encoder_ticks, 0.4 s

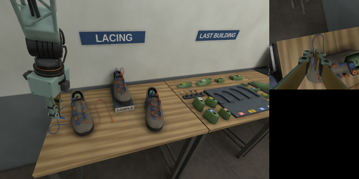R joints -24 41 98 18 31 -61, 798 401 151, 11 22 -97, 94 -33 3, 5. Torso joints 162. Camera 305 176 585, 79 -25 -56, -28 -96 3
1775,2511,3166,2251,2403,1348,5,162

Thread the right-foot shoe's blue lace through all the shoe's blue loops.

1834,2522,3108,2378,2527,929,0,162
